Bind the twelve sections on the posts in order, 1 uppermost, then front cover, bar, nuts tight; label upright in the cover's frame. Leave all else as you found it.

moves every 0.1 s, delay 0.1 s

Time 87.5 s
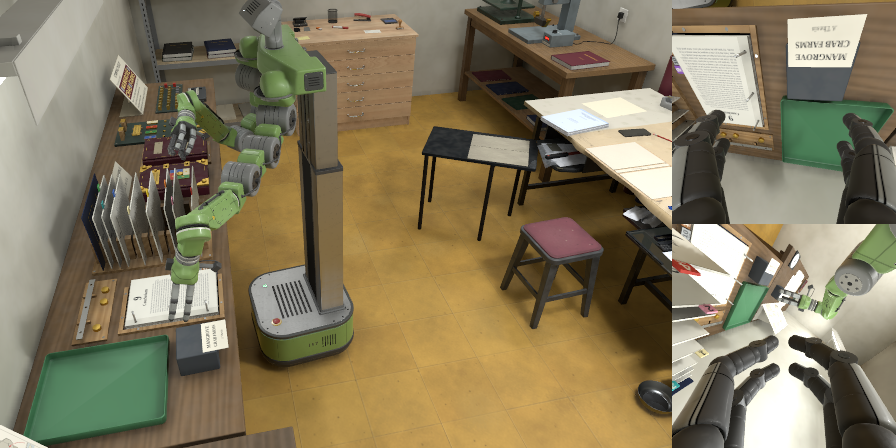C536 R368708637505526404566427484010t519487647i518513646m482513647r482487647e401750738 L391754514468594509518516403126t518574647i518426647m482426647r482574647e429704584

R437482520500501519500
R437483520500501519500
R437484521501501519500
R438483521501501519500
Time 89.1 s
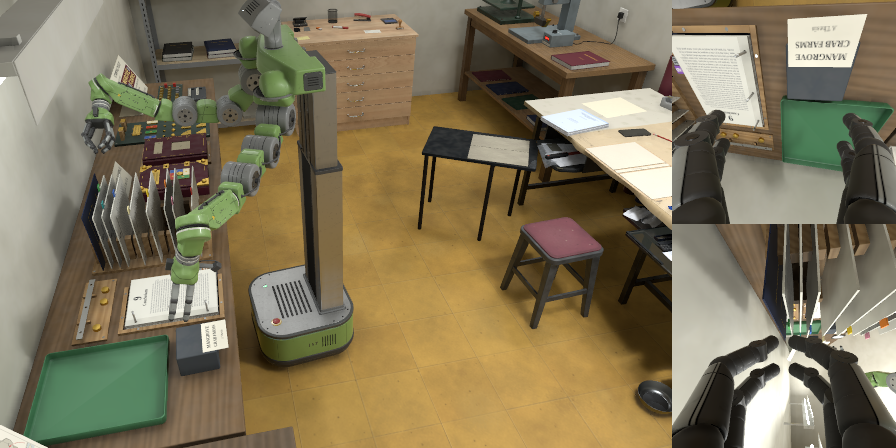C536 R285732676511563423599501515010t519487647i518513646m482513647r482487647e348720742 L391754514468594509518516403126t518574647i518426647m482426647r482574647e430704584

R496554509510494501500
R499545504506497501500
R501533502
R502519501
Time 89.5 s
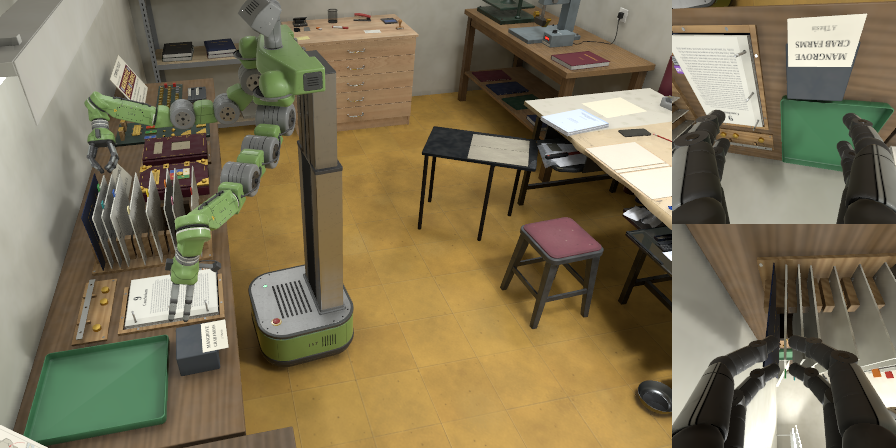C536 R284751678515570431598500522010t519487647i518513646m482513647r482487647e348725741 L391754514468594509518516403126t518574647i518426647m482426647r482574647e430704584

R502507501
hold
R501499501
hold
hold
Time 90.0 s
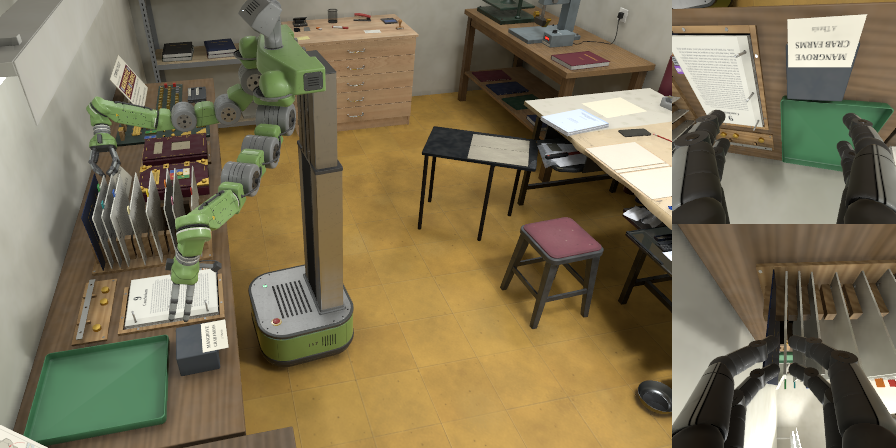C536 R284754678515570431598500521010t519487647i518513646m482513647r482487647e348726741 L391754514468594509518516403126t518574647i518426647m482426647r482574647e430704584

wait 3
R504500494
R506501488
R506501486501500500500
R505500488
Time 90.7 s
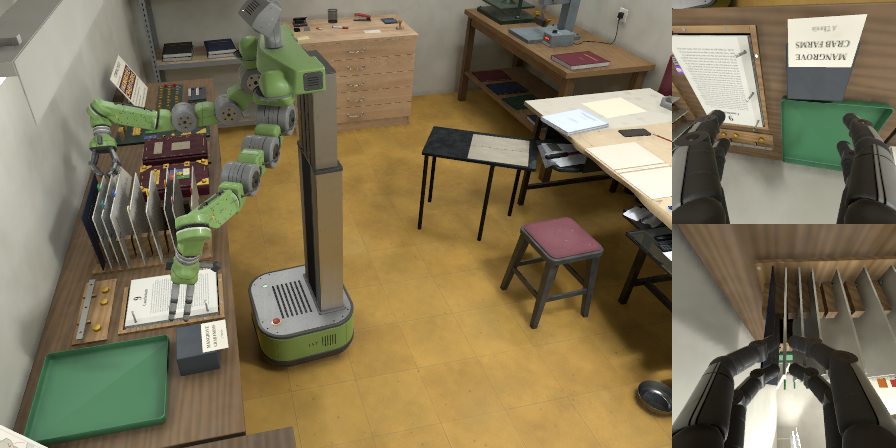C536 R285754675515570431598500521010t519487647i518513646m482513647r482487647e349726740 L391754515468594509518516403126t518574647i518426647m482426647r482574647e430704584

R503499493
R502500498
hold
hold
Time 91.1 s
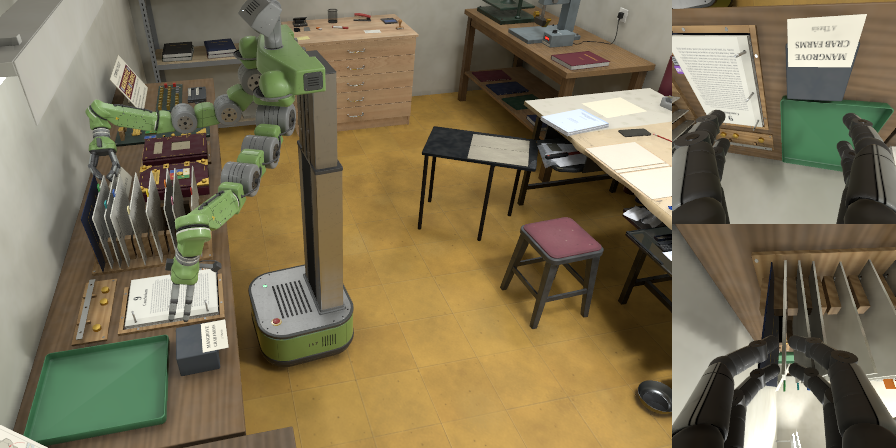C536 R286754672515571431598500521010t519487647i518513646m482513647r482487647e349726738 L391754514468594509518516403126t518574647i518426647m482426647r482574647e430704584

hold
Rt500503500i500498500m500497500r500503500
Rt500505500i500495500m500495500r500505500
Rt500505500m500495500r500505500
R501499502t500505500i500495500m500495500r500505500
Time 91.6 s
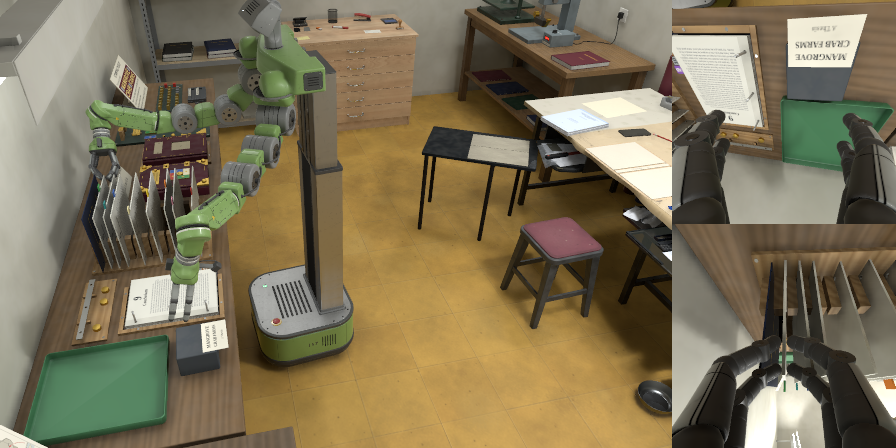C536 R286754672515571431598500521004t519491647i518510647m482510647r482490647e349726738 L391754514468594509518516403126t518574647i518426647m482426647r482574647e430704584

Rt500505500i500495500m500499500r500501500
Rt500502499i500496499m500495498r500505498
R501499503t500511494i500483491m500481490r500519490
R500499508t500506496i500490494m500488494r500512494
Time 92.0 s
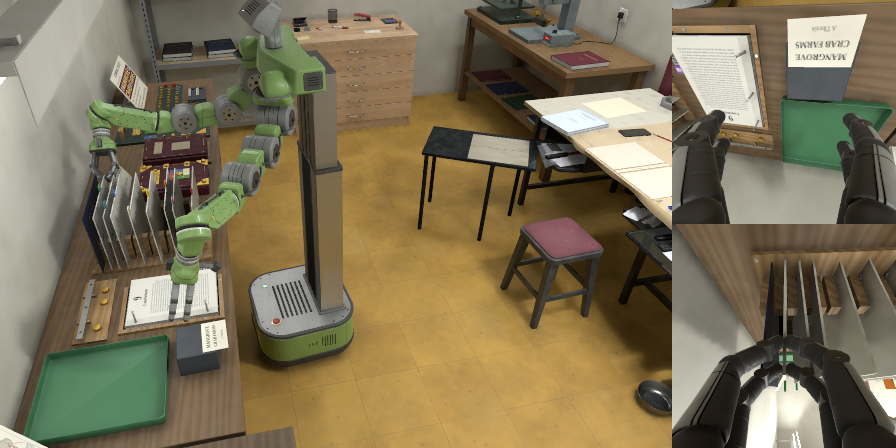C536 R286754672515571431598500521000t519494647i518507647m482508647r482492647e349726738 L391754514468594509518516403126t518574647i518426647m482426647r482574647e430704584

R498499515t500501499i500497498m500495498r500505498
R497498520i500498499
R497498521t500501499i500498499
R497499519
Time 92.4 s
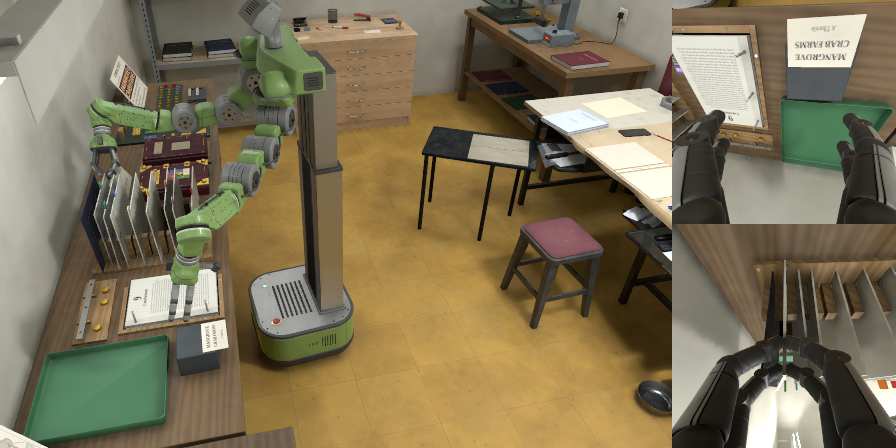C536 R285754677515571431598500521000t519494646i518507646m482508647r482492647e349727740 L391754514468594509518516403126t518574647i518426647m482426647r482574647e430704584

R498499515
R500498509i500497499
hold
hold
